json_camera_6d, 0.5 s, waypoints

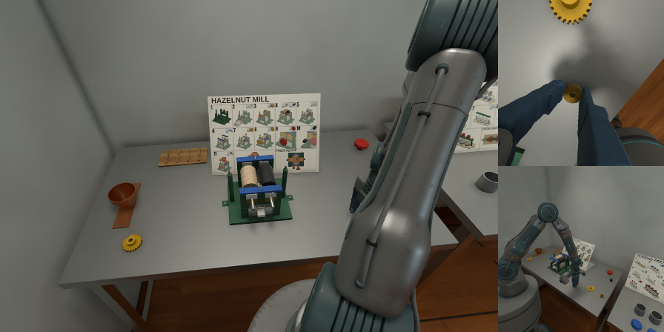R 360 167 819, 2 74 67, 31 63 -71, 28. Base. Camera 713, -2 -74 -67
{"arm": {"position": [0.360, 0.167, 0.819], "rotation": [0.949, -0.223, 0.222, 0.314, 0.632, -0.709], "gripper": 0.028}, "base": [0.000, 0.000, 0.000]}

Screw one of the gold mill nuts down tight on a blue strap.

{"arm": {"position": [0.197, 0.079, 0.765], "rotation": [0.598, -0.542, 0.590, 0.801, 0.391, -0.453], "gripper": 0.000}, "base": [0.000, 0.000, 0.000]}
